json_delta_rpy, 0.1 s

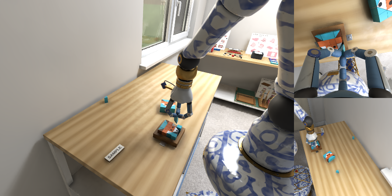R 373 -49 84, 0 0 -100, -68 -73 0, 7, tips 0 -13 133, 10 6 132, -9 5 133. Base. Camera 247 479 489, 40 -75 -52, -87 -50 5

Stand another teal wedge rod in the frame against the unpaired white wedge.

{"arm": {"position": {"x": -0.3, "y": -0.6, "z": -0.3}, "rotation": {"roll": -0.1, "pitch": 0.0, "yaw": -0.1}, "grip": 0.03}}
